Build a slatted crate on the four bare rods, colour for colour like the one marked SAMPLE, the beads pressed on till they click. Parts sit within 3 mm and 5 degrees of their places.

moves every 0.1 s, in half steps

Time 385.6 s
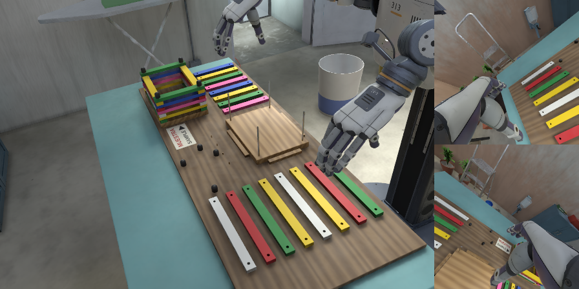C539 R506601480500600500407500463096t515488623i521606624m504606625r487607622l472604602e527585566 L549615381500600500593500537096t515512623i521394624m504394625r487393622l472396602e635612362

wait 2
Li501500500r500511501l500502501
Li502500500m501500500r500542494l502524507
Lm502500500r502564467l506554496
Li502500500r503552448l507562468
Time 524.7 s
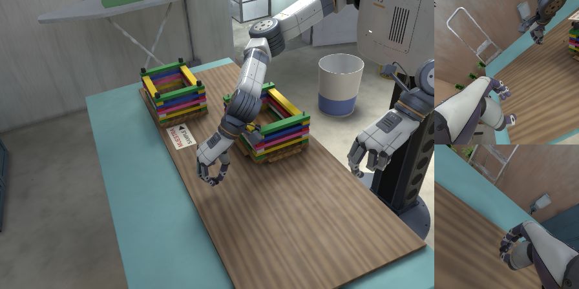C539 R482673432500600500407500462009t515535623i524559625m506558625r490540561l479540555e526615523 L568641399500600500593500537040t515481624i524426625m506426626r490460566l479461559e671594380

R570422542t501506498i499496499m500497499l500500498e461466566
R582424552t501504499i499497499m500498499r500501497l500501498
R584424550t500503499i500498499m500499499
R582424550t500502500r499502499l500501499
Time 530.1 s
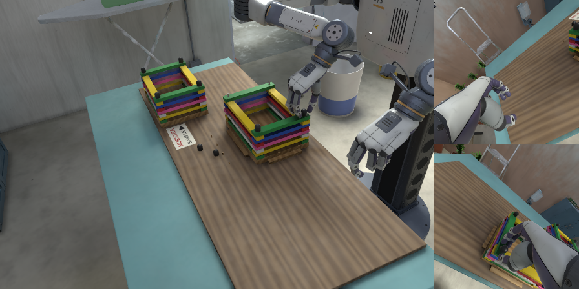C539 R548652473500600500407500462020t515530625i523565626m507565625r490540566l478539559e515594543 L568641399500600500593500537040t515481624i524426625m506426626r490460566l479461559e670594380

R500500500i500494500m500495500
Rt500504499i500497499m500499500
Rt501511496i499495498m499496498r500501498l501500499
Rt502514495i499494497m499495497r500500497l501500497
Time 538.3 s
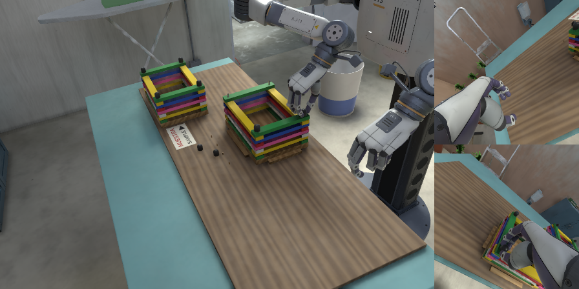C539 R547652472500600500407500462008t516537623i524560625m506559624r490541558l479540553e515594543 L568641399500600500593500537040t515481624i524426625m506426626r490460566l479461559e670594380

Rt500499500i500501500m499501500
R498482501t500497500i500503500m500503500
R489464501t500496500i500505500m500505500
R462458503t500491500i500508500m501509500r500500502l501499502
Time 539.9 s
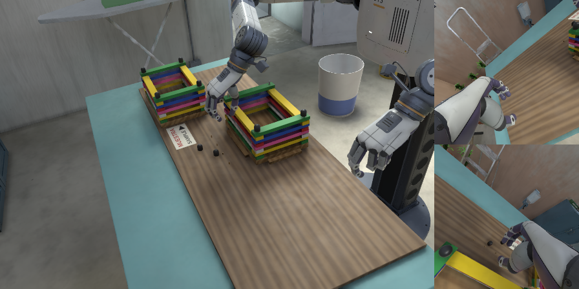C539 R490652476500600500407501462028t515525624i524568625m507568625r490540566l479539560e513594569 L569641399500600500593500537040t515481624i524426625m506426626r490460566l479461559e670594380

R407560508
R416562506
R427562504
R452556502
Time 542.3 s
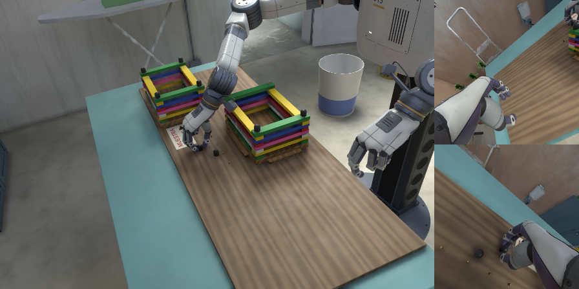C539 R467681478500600500407500462013t515533624i524562625m506561625r490540566l479539560e514609564 L569641399500600500593500537040t515481624i524426625m506426626r490460566l479461559e670594380

R498498501t501515495i499494498m499493497r500500497l500500497
R500488502t502520493i498492497m499491496l501500497
R500472502t501515495r500500497
R507450506t501512496i499493498m500493497r500500497l501501498
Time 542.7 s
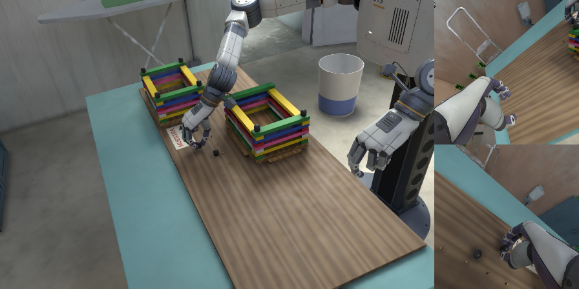C539 R467678478500600500407500462008t516537623i523561625m506559624r490540563l479539557e514608564 L568641399500600500593500537040t515481624i524426625m506426626r490460566l479461559e670594380

R516432517t500510497i499494499m500494498l501501498e498460532
R531420533t500509497i499495499r500500497l500500498e499450551
R543418550t500508498i499496499m500496499r500500497l500500498 Le500494502
R551418558t499505498i500498499m500497499l500500498
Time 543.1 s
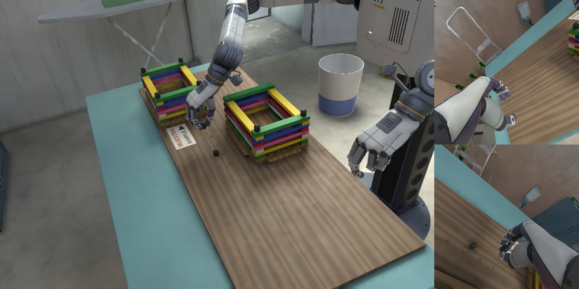C539 R474662485500600500407499462009t516536624i523561625m506559625r491540559l479540554e514599574 L569641399500600500593500537040t515481624i524426625m506426626r490460566l479461559e671594380

R553418561t499503499i500499499m500498499r499501498l500501498
R554426563t499501499m500499499
R558432566t499501500r499502500l500501500
R561442569t500504499m500498499
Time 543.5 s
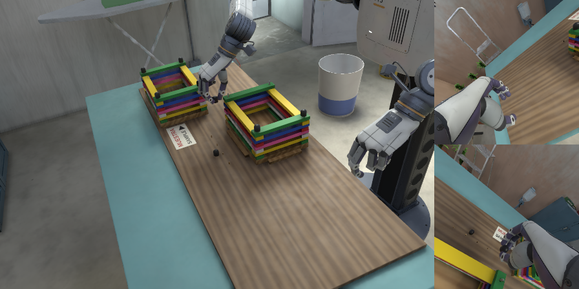C539 R485648498499600500407499462011t515534624i524561624m506560624r490542558l478541553e517593589 L568641399500600500593500537040t515481624i524426625m506426626r490460566l479461559e671593380

R560456567t500508498i499497500m500496499r500501500
R547480551t501511496i499496499m500495498r500501499l500500499
R529502532t500509497r500501498
R511510513t500507498l500501498
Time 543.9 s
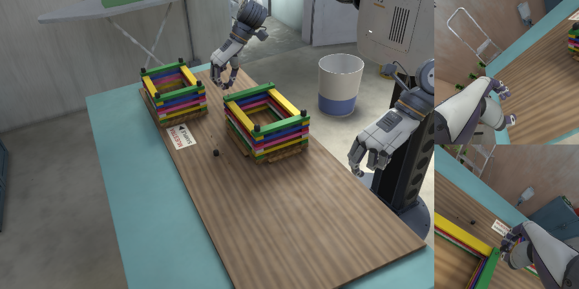C539 R493644507500600500407500462009t515536623i523561625m506559624r490543557l478541552e522591600 L569641399500600500593500537040t515481624i524426625m506426626r490460566l479461559e671593380

Rt500506499m500496499
hold
Ri500497499
Rt500505499i500498500m500497499
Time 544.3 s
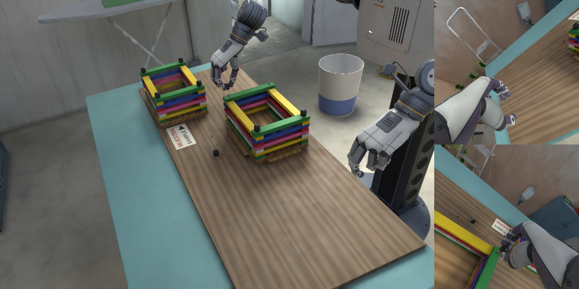C539 R493645507500600500407500462009t515535624i524561625m506559625r490543556l478542551e522592600 L569641399500600500593500537040t515481624i524426625m506426626r490460566l479461559e670593380

R502508500t499502499i500499500m500498499r500500501l501499501
R504520499t499501499i499500500m500499499r500499502l501499502e500502502
R504526499t499500500m500499500r500499503l501499503e500500502
R502522500r500499504l500499503e499502496
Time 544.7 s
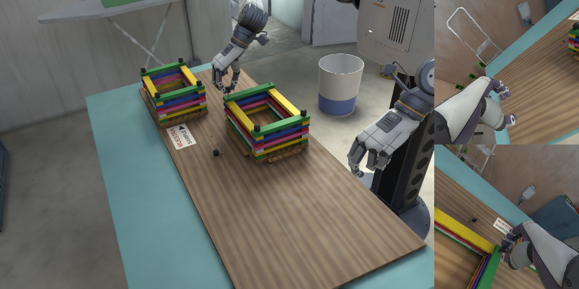C539 R494648507500600500407500462012t514534624i523562625m506560625r490542559l479541553e522592600 L569641399500600500593500537040t515481624i524426625m506426626r490460566l479461559e670593380

R502520500t500503500i500499500r500499503l500499503
R500516500
R500514500t500502500r500500499l501500500
R500510500t500499500i499500500m500499500l500501499
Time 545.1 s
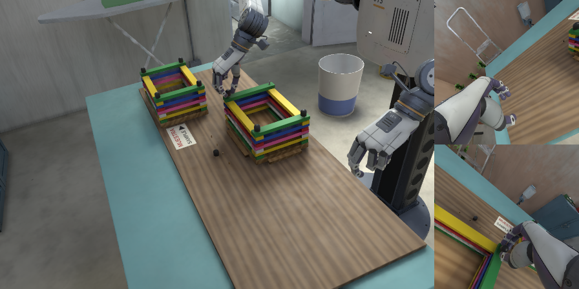C539 R493651507500600500407500462011t514534625i523562625m506560625r490541561l479540555e522593600 L568641399500600500593500537040t515481624i524426625m506426626r490460566l479461559e670594380

R500500500t500497500i500502500m500502500
R500486500t500495500i500504500m500504500l500500499
R489474495i500504500m500504500
R472472489t500496500i500501500m500504500r500500501l501500500
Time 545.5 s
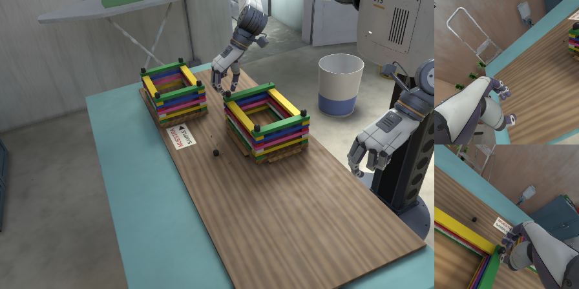C539 R492648507500600500407500462020t514529625i523566625m506564626r490541560l478540554e522592600 L569641399500600500593500537040t515481624i524426625m506426626r490460566l479461559e670594380

R468484488r500500502l500500502
R479496493t501499500r500499504
R495510497i501500500r500499505
R500520500r500499503l500500502
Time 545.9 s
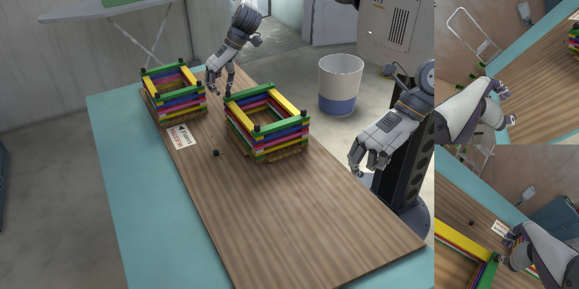C539 R489647505500600500407500462023t514527625i523565625m506565626r490540564l478540556e521592598 L569641399500600500593500537040t515481624i524426625m506426626r490460566l479461559e670594380

R502526500r500500502
R500530502t501502499
R496530501t502502499l501500501
R496530501
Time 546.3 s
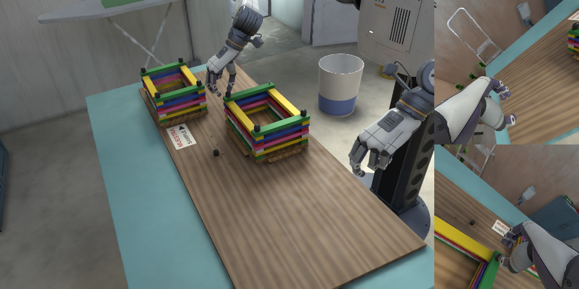C539 R489648505500600500407500462024t513526624i524565625m506565626r490540565l478540558e521593598 L569641399500600500593500537040t515481624i524426625m506426626r490460566l479461559e670594380

Rt503503500
Rl500499501
Rt504504501
Rt505504501
R495518503
R495500503t506505501
R505492505500500502500
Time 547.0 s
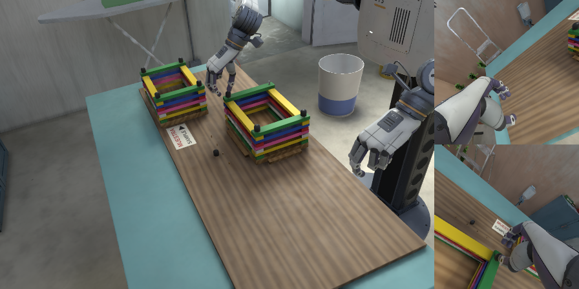C539 R489648505501600500407501462023t514527625i524565625m506565626r490540566l478539559e521593598 L569641399500600500593500537040t515481624i524426625m506426626r490460566l479461559e670594380

R522494510t504504500
R530506512t502503499e507498514
R521518507t498499499e503500505
R505526503t497497500
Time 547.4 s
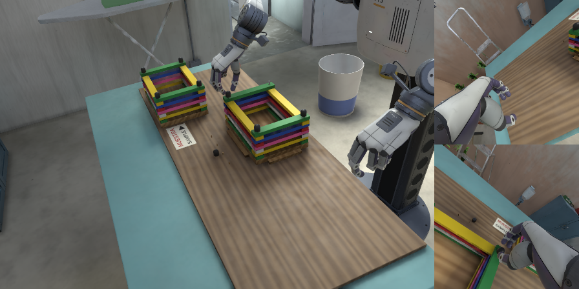C539 R493648507500600500407500462018t519532625i524565625m506566626r490540566l478539559e522592600 L569641399500600500593500537040t515481624i524426625m506426626r490460566l479461559e670593380

R500528500t497497500l501500501
R498520500t498504500i500495500m500495500
R500506500
Ri500495500m500494500
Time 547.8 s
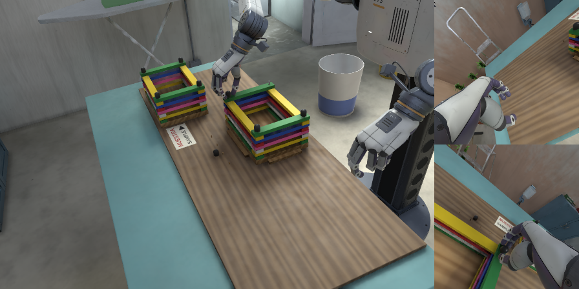C539 R493652507500600500407500462015t515532625i524562625m506562626r490540566l479539560e522594600 L568641399500600500593500537040t515481624i524426625m506426626r490460566l479461559e670593380

Rt500505499m500497499
Rt501512496i499494498m500494497r500500498l500500498
Rt502516494i498493497m500493496r500500497
R500498500t501514495m500495497l501500497
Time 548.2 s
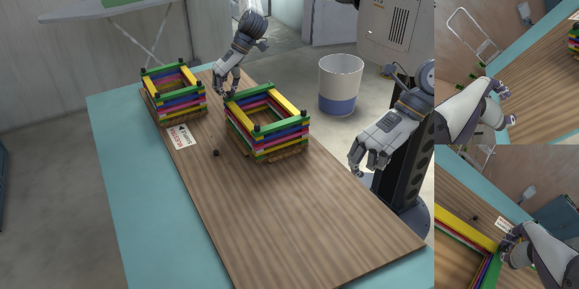C539 R493652507500600500407500462009t515535624i524559625m506559625r490540564l479539558e522594600 L568641399500600500593500537040t515481624i524426625m506426626r490460566l479461559e670593380

R500496500m500494498r500500497
R498494500t502516494i499492497m500493497r500500497l501500498
Rt502518493i499491497m500492496l500500498
Rm500492497r500500497l500500498
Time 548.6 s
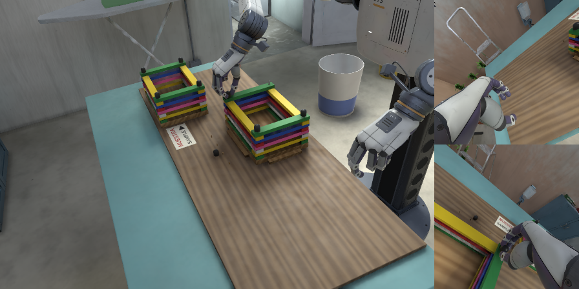C539 R493652507500600500407500462008t515536624i524559625m506559625r490540561l479539555e522594600 L568641399500600500593500537040t515481624i524426625m506426626r490460566l479461559e670593380

R500494500t501517494l500500498
Rt501516494i498492498m499493497r500501497l500501498
Rt501512496i498494498m499495497r500500498l500500499
R500498500t500504499i499498499m500498499r500500501
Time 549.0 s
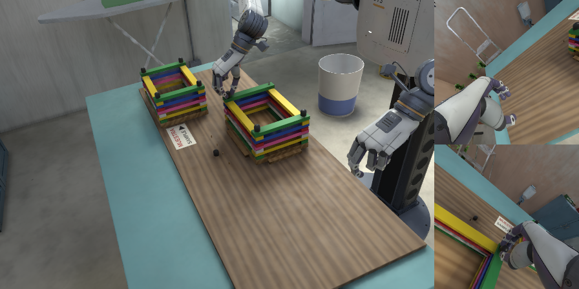C539 R493652507500600500407500462008t515535624i524559625m506559625r491540558l479540553e522594600 L568641399500600500593500537040t515481624i524426625m506426626r490460566l479461559e670593380

R500496500t500499500i500501500m501501500l500500501
R500482498t500497500i501503500m501503500l500500501
R498466493500498500500t500496500i501505500m500505500
R492462473500488500500t500492500i500509500m500509500r500500502l500500502
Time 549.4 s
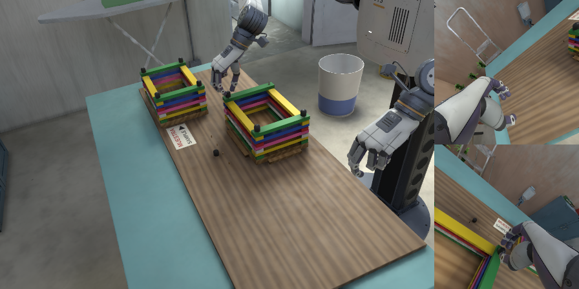C539 R493648506499600500408499461016t515531624i525563625m507563625r491540560l478540554e522592600 L568641399500600500593500537040t515481624i524426625m506426626r490460566l479461559e670593380

R484472449500478500500i499506500m500507500
R475494428500472498500i499504500
R470516416500466498500r500500502l500500502
R470540414500466500500e476510430
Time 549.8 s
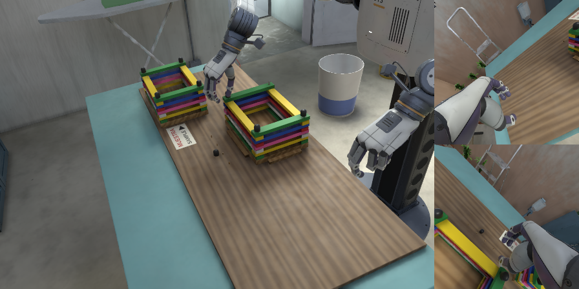C539 R488647492500600500418500443028t515525624i524569625m507569625r491540562l478540556e518592590 L568641399500600500593500537040t515481624i524426625m506426626r490460566l479461559e670593380

R471556418500466502500r500500502
R474566423500468502500r500500502l500500502
R475570426500470500500
R478574433498474500500r500500502
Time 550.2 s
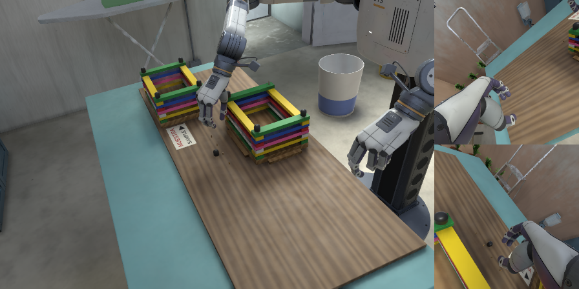C539 R483660476500600501432501427029t515525624i524569625m507569625r491540564l478540559e514597577 L569641399500600500593500537040t515481624i524426625m506426626r490460566l479461559e670594380

R479572443498478501500l501499501
R486560466500484502500
R494546484
R499526496
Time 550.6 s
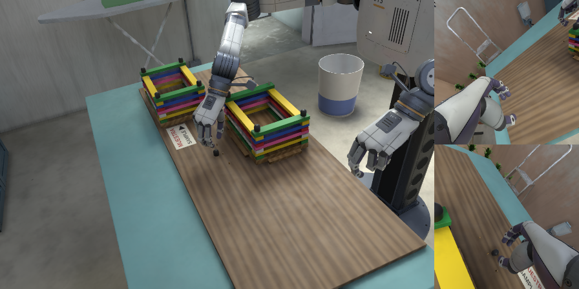C539 R480671470500600501439500421029t515525624i524569625m507569625r491540566l479539559e513603568 L568641399500600500593500537040t515481624i524426625m506426626r490460566l479461559e670594380

R502512500
hold
hold
R500510500e500500498
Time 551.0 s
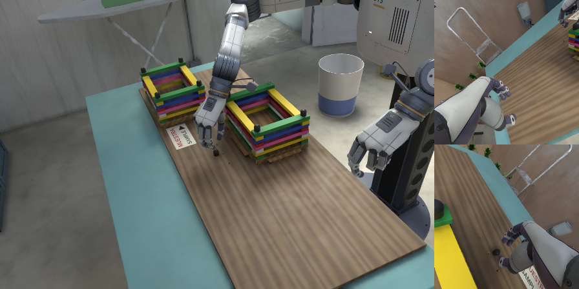C539 R480671470499600500439500421029t515525624i524569625m507569625r491540566l479539559e514604568 L568641399500600500593500537040t515481624i524426625m506426626r490460566l479461559e670594380

R500522500e501506496
R500536500e501512494
R500542500
R500536500498500500500
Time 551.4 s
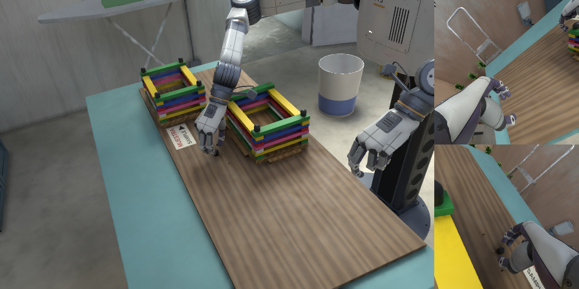C539 R480678470499600500439500421029t515525624i524569625m507569625r491540566l479539559e514606567 L568641399500600500593500537040t515481624i524426625m506426626r490460566l479461559e670593380

R500528500t500505500i500496500m500496500
R500518500
Ri500496500m500496500
R498502500t500504500i500496500m500496500
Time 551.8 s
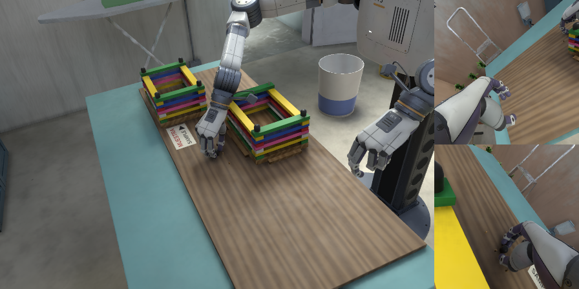C539 R480681470500600500439499421020t515529624i524565625m507565625r491540566l479539559e514609566 L568641399500600500593500537040t515481624i524426625m506426626r490460566l479461559e670593380

Rt500503500i500496500m500496500
Rt500499500i500501500m499500500
Rt501508498i499497499m499496499r499500499l500500499
Rt502518494i499492498m499492497r499500497l500500498
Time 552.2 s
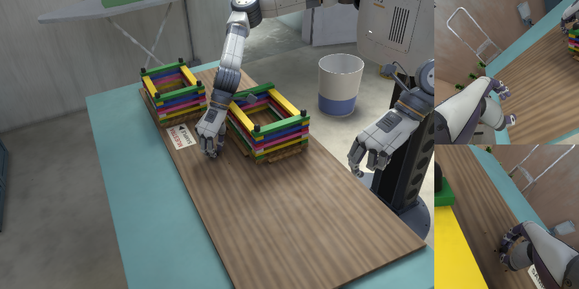C539 R480681470500600500439499421016t515532624i524563625m506562625r490540565l479539559e514609566 L569641399500600500593500537040t515481624i524426625m506426626r490460566l479461559e670593380

R500498500t503528488i498486495m500486494r500500497l501500497
R500488500t502524490r500500497
R501472502t501520492i498488496m500489495r500500497l501501497
R504448507500498500500t501518493i498489496r500500497
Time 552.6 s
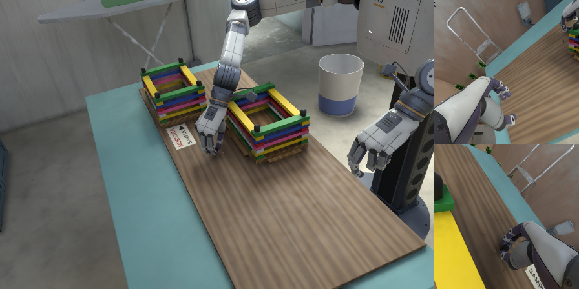C539 R480678470500600500439499421008t516537623i524560624m506560624r490540561l479539555e514607567 L568641399500600500593500537040t515481624i524426625m506426626r490460566l479461559e670593380

R511428513500494500500t501517494i498490497m499491496r500500497l500500498
R525414525500488498500t501514495i498493498m499493497r500501497l500500498e499448543
R536408538500484498500t500510496i499494498m500495498l500500498
R542408546500480500500t500508497i499495498m500496498r500501498l500501498
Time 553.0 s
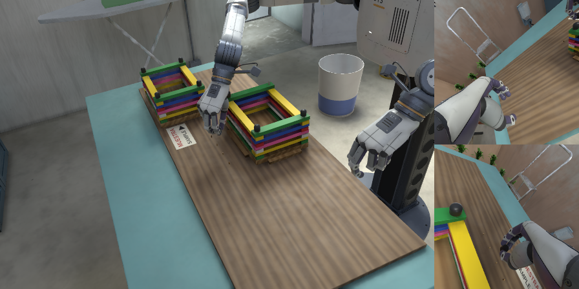C539 R485661475500600500445499416008t516537623i524560625m506560624r490541558l479540553e514599575 L569641399500600500593500537040t515481624i524426625m506426626r490460566l479461559e671594380

R547410549500478500500t500506498i499496499m500497499r500501498
R553422559502474500500m500496499l500501499
R560438567502470499500t500509497i499495498m500495498r499501499l500501499
R568458575500466498500i499494498r499501499e530484584
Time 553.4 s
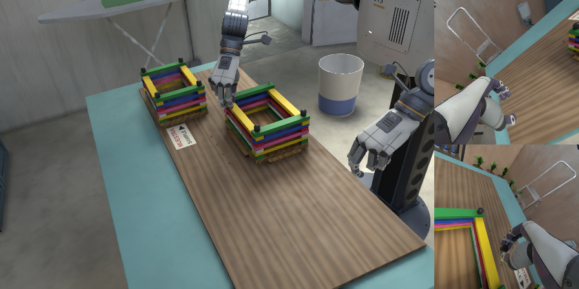C539 R496646487499600500462500408009t516536623i523560625m506560624r490542556l478541551e517593589 L569641399500600500593500537040t515481624i524426625m506426626r490460566l479461559e671594380

R575474581500464498500r499502499l500501499e536490585
R578486584500464498500
R578492584500464498500
R578494584500462498500
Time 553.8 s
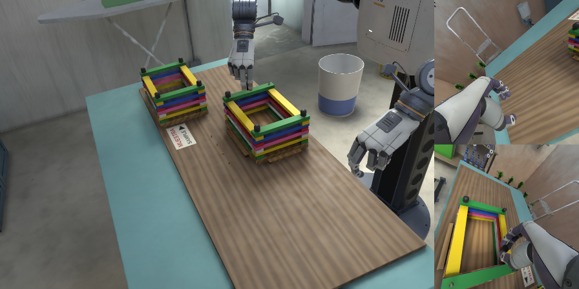C539 R511643504499600500485499401009t516536623i523560625m506560624r489543556l478542551e525592607 L569641399500600500593500537040t515481624i524426625m506426626r490460566l479461559e671593380

R576496583500462498500
R575494581500464498500
R568498573500468498500
R549508551500476498500
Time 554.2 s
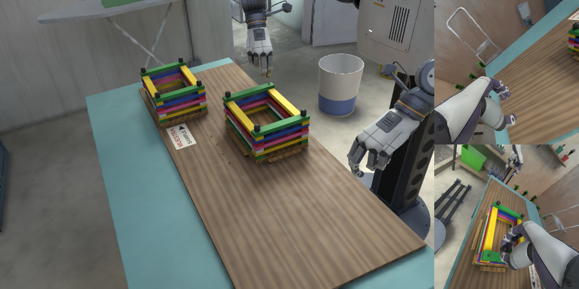C539 R525642519499600499508499400009t516536623i523560625m506560624r489543556l478542551e537593622 L569641399500600500593500537040t515481624i524426625m506426626r490460566l479461559e671593380

R528520530500486498500
R511518513
hold
R500502500
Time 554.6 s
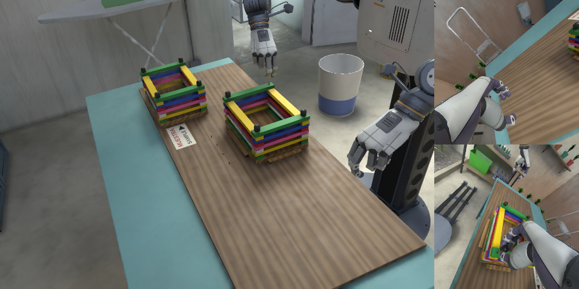C539 R528645521500600499512499401009t516536623i523560625m506560624r489543556l478542551e540594625 L568641399500600500593500537040t515481624i524426625m506426626r490460566l479461559e671593380

hold
hold
R500514500e499516498 Le500512500
R500526502502498500500
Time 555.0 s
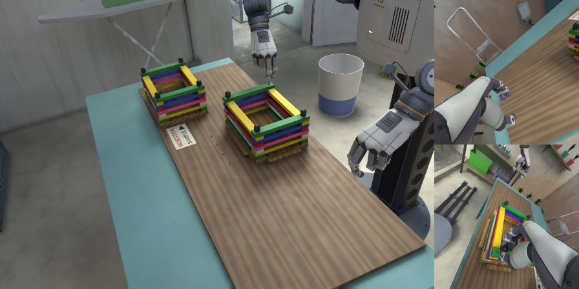C539 R528647521500600500512500401009t516536623i523560625m506560624r489543556l478542551e540595625 L569641399500600500593500537040t515481624i524426625m506426626r490460566l479461559e670593380

R500528502
R498520500500500500500
R500518500
R500516500t500507498i499496499m500496499
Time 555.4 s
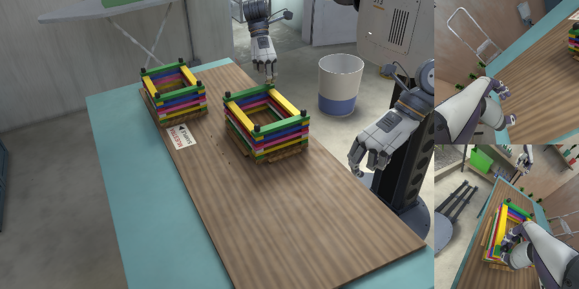C539 R527651521500600500513500401009t516536623i523560625m506560624r489543556l478542551e540597625 L569641399500600500593500537040t515481624i524426625m506426626r490460566l479461559e670594380

R500512500t500502500i500499500m500499500
Rt500499500i500501500m500501500
R500490500t500497500i500503500m500503500
R501476496
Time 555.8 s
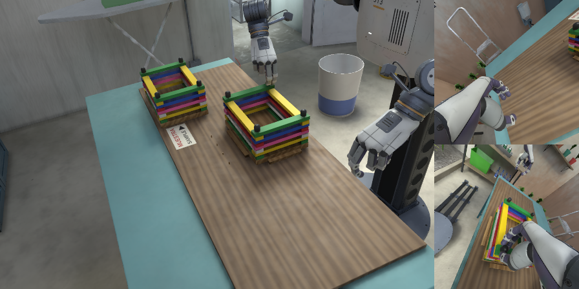C539 R528652521500600500512500401012t516534623i524562625m506561625r489543556l478542551e540597625 L568641399500600500593500537040t515481624i524426625m506426626r490460566l479461559e670594380

R503472480
R504478466t500498500m500501500r500499502l500499501
R503490470t500497500i500501500m500502500r500498504l500498504
R501502486t500501500
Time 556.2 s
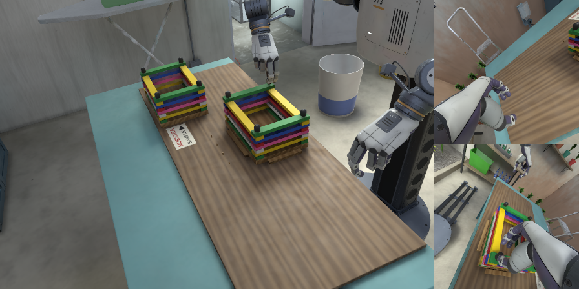C539 R528647517500600500512500401023t515526624i523564625m506564625r490541558l478540553e536597621 L568641399500600500593500537040t515481624i524426625m506426626r490460566l479461559e670594380

R501516496t500505499m500501500l501499503
R500528498t500506499r500500502
R499532498
R497532497t500508499
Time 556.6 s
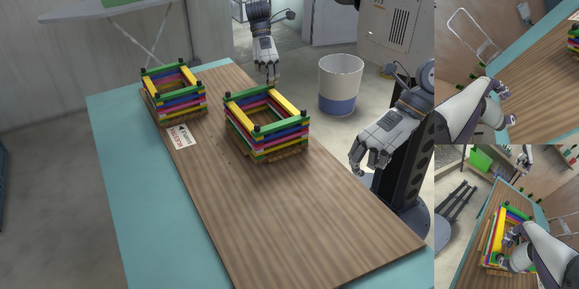C539 R528649517499600500512500401025t516524624i523564625m506564625r490541561l478540555e536597621 L569641399500600500593500537040t515481624i524426625m506426626r490460566l479461559e670594380

Rt500510499
R499522496t499511499
Rt499512499
Rt499513499
Rt500515498
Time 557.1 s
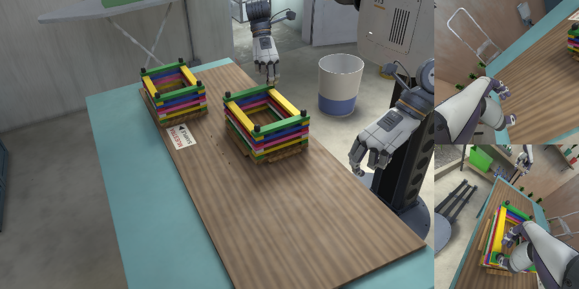C539 R528649517499600501512501401024t515525625i523564625m506564625r490541561l478540555e536597621 L569641399500600500593500537040t515481624i524426625m506426626r490460566l479461559e670594380

R497520495t500515498
R497504495t500516497
R497488497t500516497
R495488511t500516497
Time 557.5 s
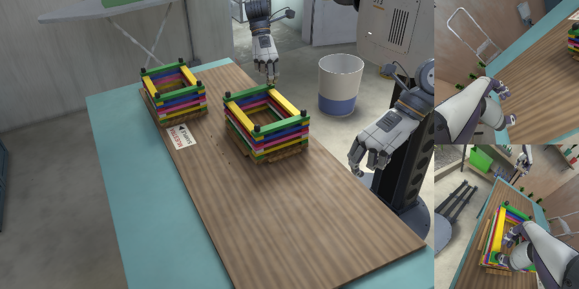C539 R528647517500600501512501401016t515533624i523564625m506564625r490541561l478540555e536597621 L568641399500600500593500537040t515481624i524426625m506426626r490460566l479461559e671594380

R496498526
R499514529t500498500r500500501l500500501
R500524515t500490502r500499503l500500502
R499528504t500488502i500501500m500501500
